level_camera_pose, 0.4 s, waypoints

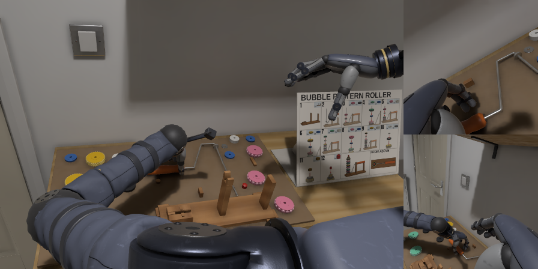R 266 283 567, -52 83 -22, -70 -26 67, 96, tips 15 -12 123, 21 106 124, 4 106 125, -13 107 122, -28 104 102. L 1 628 707, 19 98 8, 26 3 -97, 46, tips 15 -16 124, 23 -78 125, 7 -77 126, -10 -40 66, -21 -39 60. Base. Camera 670, 7 58 81, 99 -11 0
R567571392448583478430474567096t500500500i500500500m500500500r500500500l500500500 L500657427519598508526503403046t500500500i500500500m500500500r500500500l500500500 B500500500

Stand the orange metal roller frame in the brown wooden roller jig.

L500662427519598508526503403046
